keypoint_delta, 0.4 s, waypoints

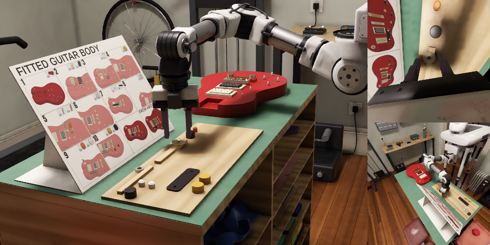R -35 413 1125, 0 100 0, 100 0 -7, 44. Base. Camera 1335, -2 32 95, 100 5 0

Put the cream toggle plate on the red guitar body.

R500509498499501498499501498 B500500500
